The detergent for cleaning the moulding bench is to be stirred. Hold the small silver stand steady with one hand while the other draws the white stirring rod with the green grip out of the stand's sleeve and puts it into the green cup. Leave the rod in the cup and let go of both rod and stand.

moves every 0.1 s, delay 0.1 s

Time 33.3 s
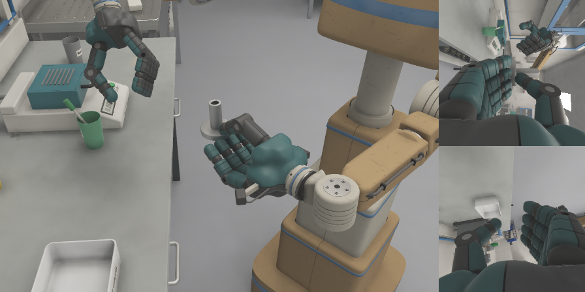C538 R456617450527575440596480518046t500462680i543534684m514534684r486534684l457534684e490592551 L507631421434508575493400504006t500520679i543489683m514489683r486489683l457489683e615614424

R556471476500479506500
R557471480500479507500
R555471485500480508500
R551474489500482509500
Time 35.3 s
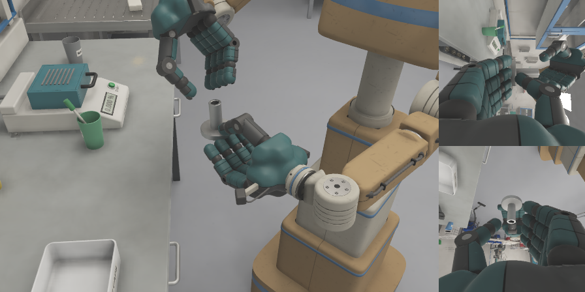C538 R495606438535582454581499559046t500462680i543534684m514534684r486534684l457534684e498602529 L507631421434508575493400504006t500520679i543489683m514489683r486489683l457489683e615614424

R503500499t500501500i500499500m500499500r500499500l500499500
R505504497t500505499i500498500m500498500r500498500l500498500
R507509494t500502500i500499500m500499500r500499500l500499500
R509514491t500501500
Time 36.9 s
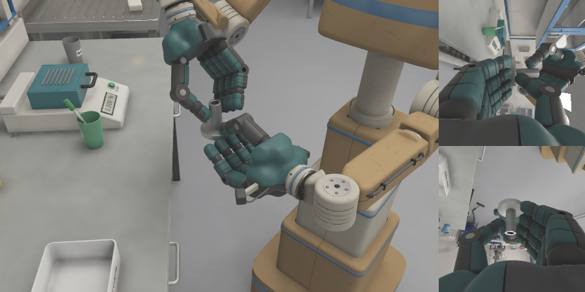C538 R500617431535582454581499559030t500471680i543527684m514527684r486527684l457527684e508610522 L507631421434508575493400504006t500520679i543489683m514489683r486489683l457489683e615614424

Rt500505500i500495500m500495500r500495500l500495500 Lt500480492i500510496l500510496
Rt500505500i500495500m500495500r500495500l500495500
Rt500499500i500495500m500495500r500495500l500495500
Ri500495500m500495500r500495500l500495500
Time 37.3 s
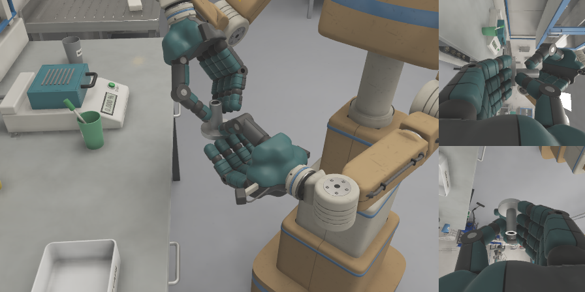C538 R500617431535582454581499559021t500474681i543521684m514521684r486521684l457521684e507610522 L507631421434508575494400504006t500520679i543489683m514489683r486489683l457489683e615614424

Ri500495500m500495500r500495500l500495500
Ri500495500m500495500r500495500l500495500
Ri500495500m500495500r500495500l500495500
Ri500495500m500495500r500499500l500495500
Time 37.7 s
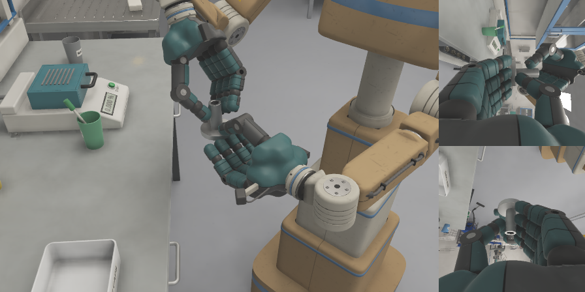C538 R500617431535582454581499559018t500472681i543515684m514515684r486515684l457515684e508610522 L507631421434508575493400504006t500520679i543489683m514489683r486489683l457489683e615614424

Ri500495500m500495500r500501500l500495500
Ri500494500m500494500l500494500
hold
Ri500497499m500497499r500499499l500497499
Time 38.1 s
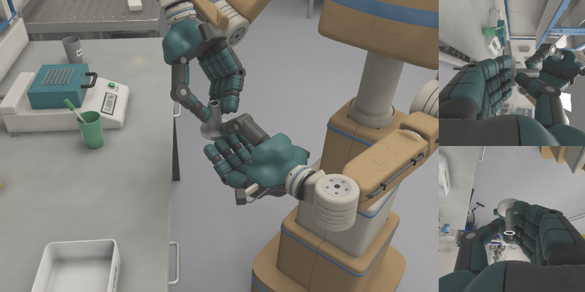C538 R500617432535582454580499559017t500471681i543513684m514513684r486513684l457513684e508610522 L507631421434508575493400504006t500520679i543489683m514489683r486489683l457489683e615614424

Rt500511497i500495498m500495498r500495498l500495498
Rt500521492i500491496m500491496r500492496l500491496
Rt500528489i500489495m500489495r500489495l500489495
Rt500526489m500489495l500489495
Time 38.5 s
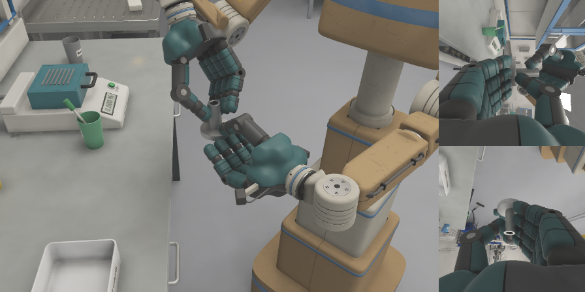C538 R500617432535582454580499559013t500473680i543512684m514512684r486512684l457512684e508610522 L507631421434508575493400504006t500521679i543489683m514489683r486489683l457489683e615614424

Ri500489495m500488495r500489495l500489495
hold
hold
Lt500490497i500505498m500507497r500507497l500505498
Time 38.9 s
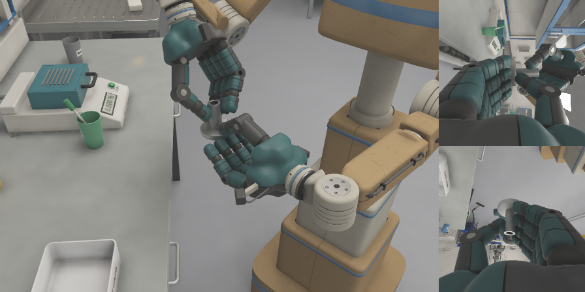C538 R500617432535582455580499560013t500473680i543512684m514512683r486512684l457512683e508610522 L507631421434508575493400504006t500521679i543489683m514489683r486489683l457489683e615613424

Lt500501500i500501500m500501500r500501500l500501500
Li500499500m500499500r500499500l500499500
Lt500501500i500498500m500498500r500498500l500498500
Lt500501500i500498500m500498500r500498500l500498500
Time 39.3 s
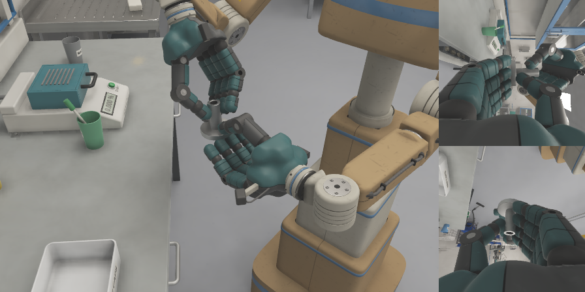C538 R500617432535582455580499559013t500473680i543512683m514512683r486512684l457512683e507610522 L507631421434507575493400504010t500523680i543487684m514487684r486487684l457487684e615613424

Lt500502500i500497500m500497500r500497500l500497500
Lt500509500i500489500m500490499r500490499l500489500
Lm500488499r500488500
Lt500506500m500491500r500491500
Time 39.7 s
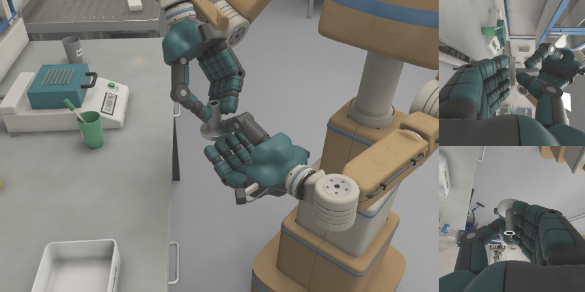C538 R500617431535582454581499559013t500473680i543512683m514512683r486512684l457512683e508610522 L507631421434507575494400504023t500528680i543479683m514479683r486479683l457479683e615614424

Lt500501500i500496500r500496500
Lt500498500m500499500l500499500
hold
hold
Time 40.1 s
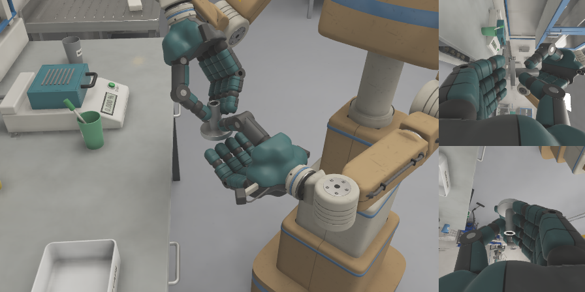C538 R500617431535582454581499559013t500473680i543512683m514512683r486512684l457512683e508610522 L507631421434507575494400504028t500529680i543475683m514475684r486475683l457475683e615614424

L506497496t500504500i500495500m500495500r500495500l500495500
L511497489
L518496482
R501498500 L523495476
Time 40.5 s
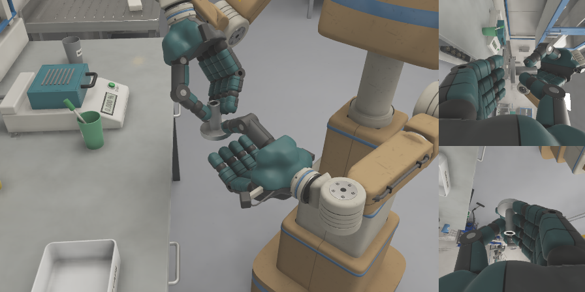C538 R500617431535582454581499559013t500473680i543512683m514512683r486512684l457512683e508610522 L511630417434507575493400504035t500531680i543471684m514471684r486471684l457471684e618613421

R498500502500502500500 L525495474
R495503505500504500500 L524496474t500503500i500497500m500497500r500497500l500497500
R491506508500506500500 L518496481t500509500i500492500m500492500r500492500l500492500
R488508509500508500500 L512496488t500514500i500487500m500487500r500487500l500487500
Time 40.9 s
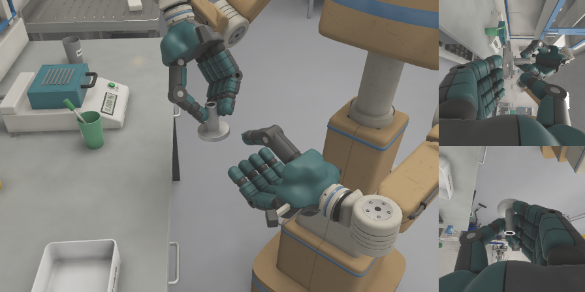C538 R497619433532582453584498555013t500473680i543512683m514512683r486512684l457512683e507611526 L521629406434507575494400504041t500534680i543468684m514468684r486468684l457468684e624612415

R483513511500512501500 L507497495t500518500i500483500m500483500r500483500l500483500
R477517514501516501500 Lt500516500i500485500m500485500r500485500l500485500
R471522518501519500500 Lt500512500
R466525520501522501500
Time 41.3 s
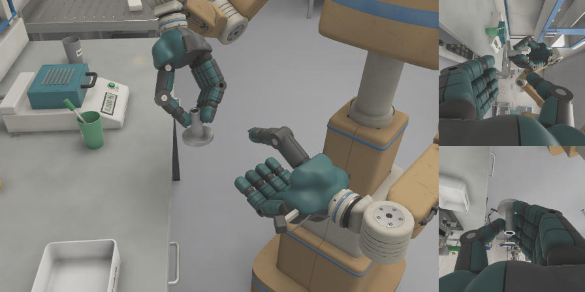C538 R486628438521583448594498534013t500473680i543512683m514512683r486512684l457512683e507612537 L522629404434507575494400504074t500550680i543451684m514451684r486451684l457451684e624612414

R465527521502523501500
R465527521502524501500
R465527520501524501500
R465526520501524501500
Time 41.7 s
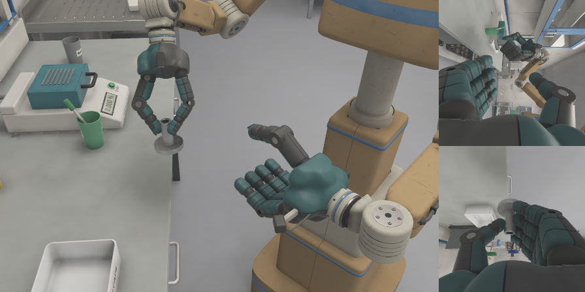C538 R469641446502584446600497499013t500473680i543512683m514512683r486512684l457512683e510614548 L522629405434507575494400504079t500554680i543449684m514449684r486449684l457449684e624612414

R464525520502524502500
R464524520502524502500
R464523520502524501500
R463522520502525501500
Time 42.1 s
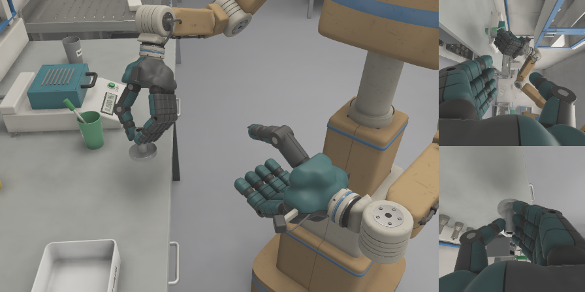C538 R452653454482585451593498463013t500473680i543512683m514512683r486512684l457512683e511615552 L522629405434507575494400504079t500554680i543449684m514449684r486449684l457449684e624612414

R464521520501525502500
R465521519501524502500t500525490m500489495r500488495
R465520519502524502500
R467519517502522502500
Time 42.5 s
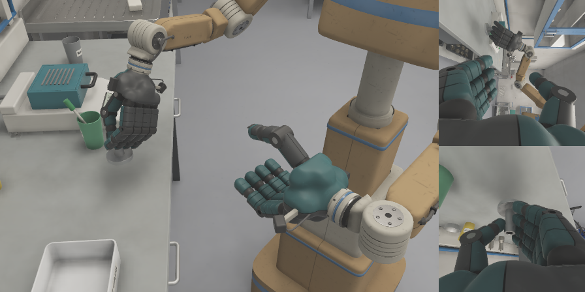C538 R434664462466586463574500432013t500473680i543512683m514512683r486512684l457512683e512615550 L522629405434507575494400504079t500554680i543449684m514449684r486449684l457449684e624612414

R475520513502518501500
R483521510501513501500
R492516505500507501500
R499511502
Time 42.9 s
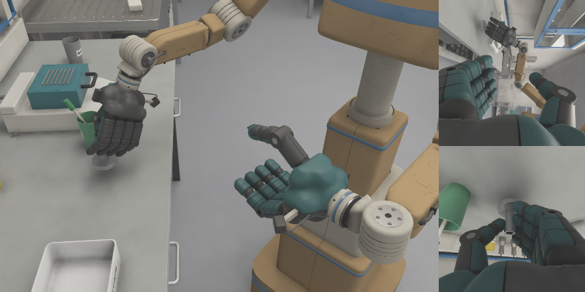C538 R425674467459587471559501419013t500473680i543512683m514512683r486512684l457512683e511616545 L522629404434507575494400504079t500554680i543449684m514449684r486449684l457449684e624612414

R502504499
R502499500501500501500
hold
hold
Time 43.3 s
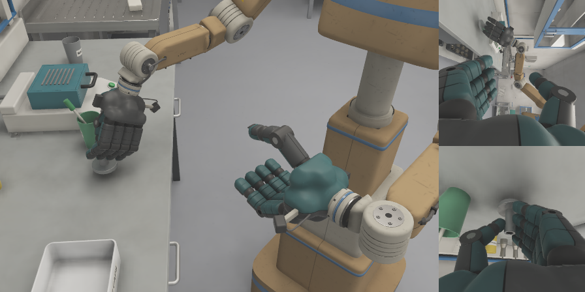C538 R424676466458586472559502419013t500473680i543512683m514512683r486512684l457512683e512616544 L522629404434507575494400504079t500554680i543449684m514449684r486449684l457449684e624612414

R502497500
hold
R502496500
hold
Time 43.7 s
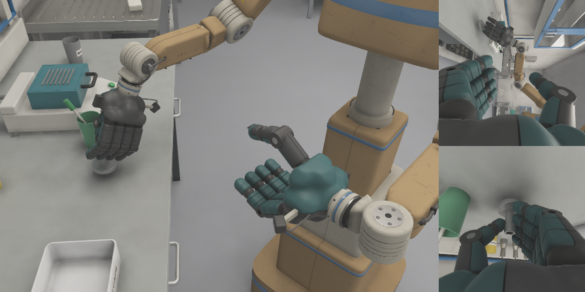C538 R425676466458586472559502419013t500473680i543512683m514512683r486512684l457512683e512616544 L522629404434507575494400504079t500554680i543449684m514449684r486449684l457449684e624612414

hold
R502496501
hold
hold
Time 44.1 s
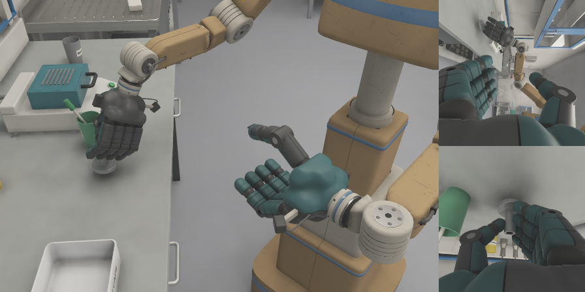C538 R425675466458586472559502419013t500473680i543512683m514512683r486512684l457512683e512616544 L522629404434507575494400504079t500554680i543449684m514449684r486449684l457449684e624612414

R503501501
R503506501499501501500
R504509501
R503507501499500500500t500519493i500492496m500492496r500491496l500492496
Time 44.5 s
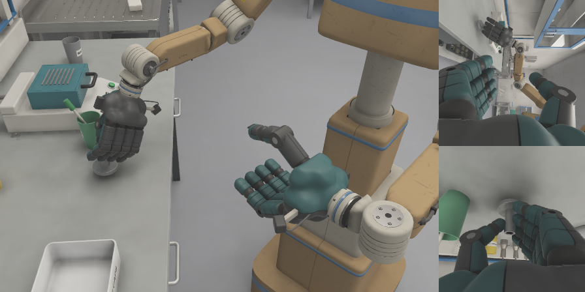C538 R425679467457586472558502418013t500473680i543512683m514512683r486512684l457512683e513617544 L522629405434507575494400504079t500554680i543449684m514449684r486449684l457449684e624612414

R503503501499500500500t500506498i500497499m500497499r500497499l500497499
Rt500499500i500501500m500501500r500501500l500501500
Rt500499500i500501500m500501500r500501500l500501500
Rt500499500i500502500m500502500r500502500l500502500
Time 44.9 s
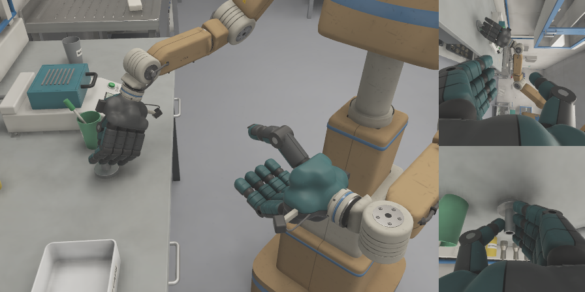C538 R425680467458586471558501418017t500471680i543513684m514513684r486514684l457513684e514617544 L522629405434507575494400504079t500554680i543449684m514449684r486449684l457449684e624612414

Rt500498500i500502500m500502500r500502500l500502500
Rt500495500i500507500m500507500r500507500l500507500
Rt500490500i500514500m500514500r500510499l500514500
Rr500514499
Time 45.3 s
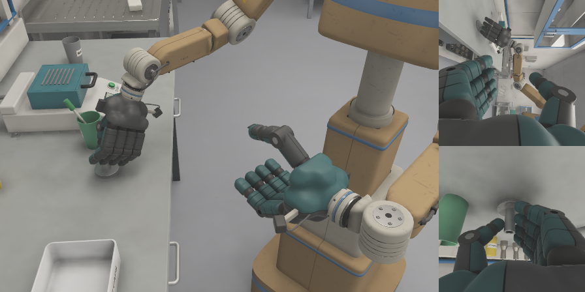C538 R425680467458586471558501418027t500467680i543520684m514520684r486520684l457520684e514617544 L522629405434507575494400504079t500554680i543449684m514449684r486449684l457449684e624612414

Rt500495501r500509500
Rt500501500
Rt500503500
Rt500505500
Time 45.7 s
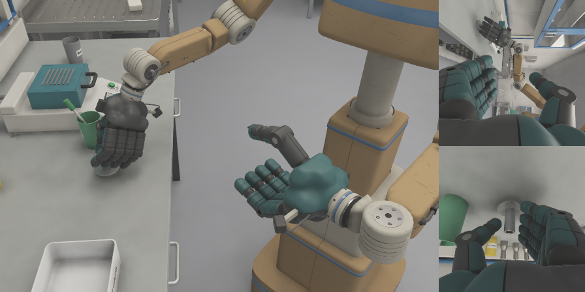C538 R425680467458586471558501418039t500463680i543528684m514528684r486528684l457528684e514617544 L522629405434507575494400504079t500554680i543449684m514449684r486449684l457449684e624612414

Rt500505500
hold
hold
hold
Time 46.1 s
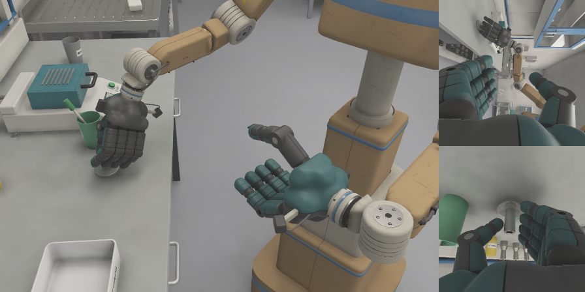C538 R425680467458586471558501418035t500468680i543528684m514528684r486528684l457528684e514617544 L522629405434507575494400504079t500554680i543449684m514449684r486449684l457449684e624612414

hold
hold
R501498500
hold
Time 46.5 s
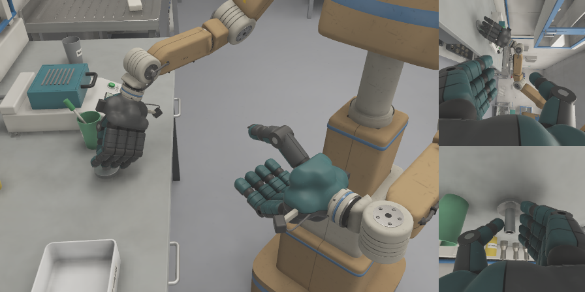C538 R425680467458586471558501418035t500468680i543528684m514528684r486528684l457528684e514617544 L522629405434507575494400504079t500554680i543449684m514449684r486449684l457449684e624612414

hold
R502498501
R504496502t500495500i500505500m500505500r500505500l500505500
R507493504t500494500i500506500m500506500r500506500l500506500
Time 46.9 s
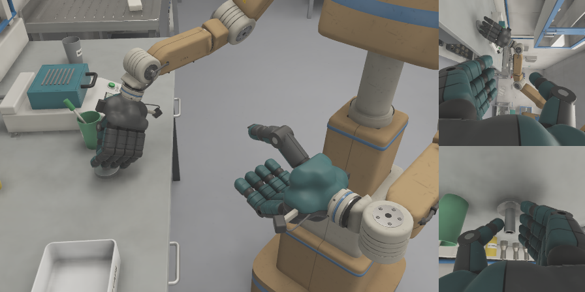C538 R426680467458586471558501418036t500468680i543529684m514529684r486529684l457529684e514617545 L522629404434507575494400504079t500554680i543449684m514449684r486449684l457449684e624612414

R511489507
R515486509
R519481512
R522476514
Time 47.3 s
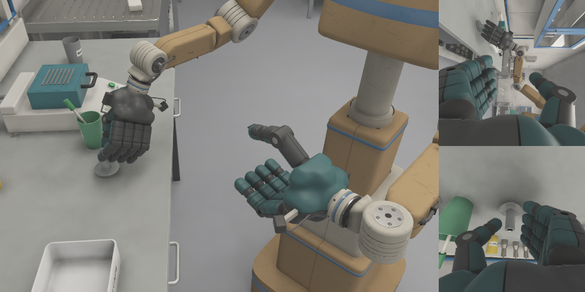C538 R431674471457586471558501418046t500463680i543534684m514534684r486534684l457534684e517619552 L522629405434507575494400504079t500554680i543449684m514449684r486449684l457449684e624612414

R524472516t500495500i500505500m500505500r500505500l500505500
R525469516t500490500i500510500m500510500r500510500l500510500
R522469514t500485500i500515500m500515500r500515500l500515500
R518473512t500486500i500513500m500513500r500513500l500513500
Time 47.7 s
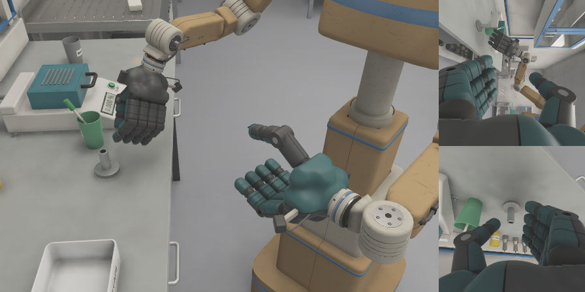C538 R441662478457585471558501418061t500456680i543543684m514543684r486543684l457543684e519617564 L522629405434507575494400504079t500554680i543449684m514449684r486449684l457449684e624611413

R514478508
R510484506
R506489503
hold
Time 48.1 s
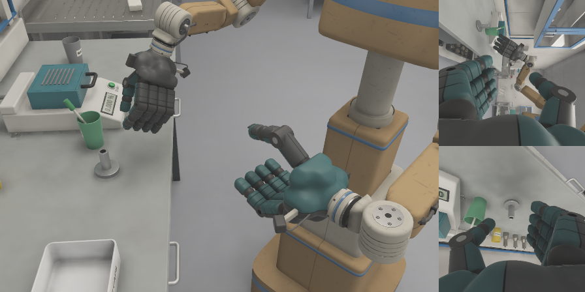C538 R446655481458586471558501418078t500447680i543551684m514551684r486551684l457551684e518615570 L522629405434507575494400504079t500554680i543449684m514449684r486449684l457449684e624611413

hold
hold
hold
hold
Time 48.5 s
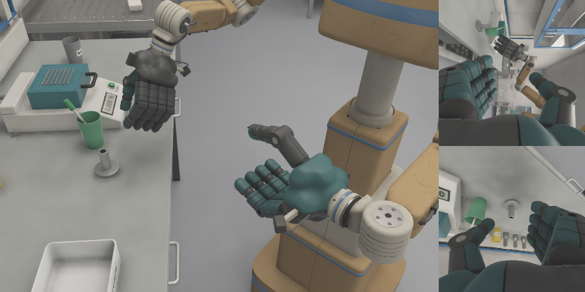C538 R446655481458586471558501418079t500447680i543551684m514551684r486551684l457551684e518615570 L522629405434507575494400504079t500554680i543449684m514449684r486449684l457449684e624611413

hold
hold
hold
hold
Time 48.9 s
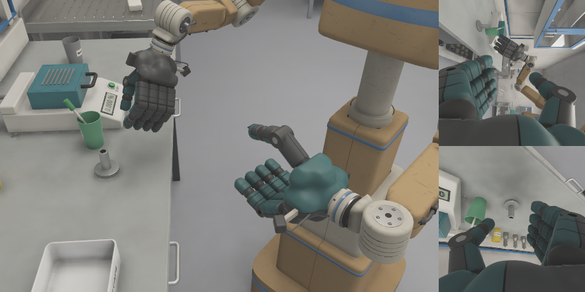C538 R446655481458586471558501419079t500447680i543551684m514551684r486551684l457551684e517615570 L522629405434507575494400504079t500554680i543449684m514449684r486449684l457449684e624611413

hold
hold
hold
hold
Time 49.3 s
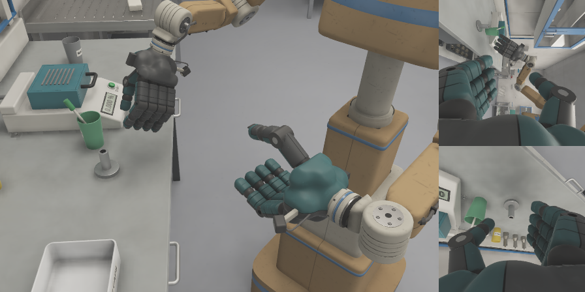C538 R446655481458586471558501419079t500446680i543551684m514551684r486551684l457551684e517615570 L522629405434507575494400504079t500554680i543449684m514449684r486449684l457449684e624611413

hold
hold
hold
hold
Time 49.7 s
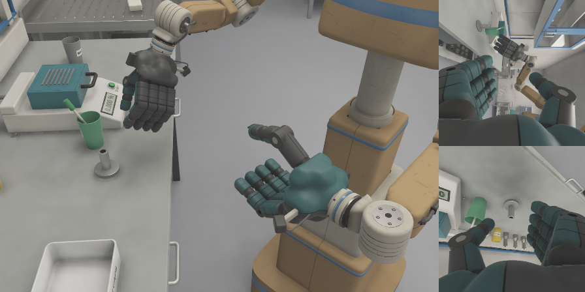C538 R446655481458586471558501419079t500446680i543551684m514551684r486551684l457551684e517615570 L522629405434507575494400504079t500554680i543449684m514449684r486449684l457449684e624611413

done
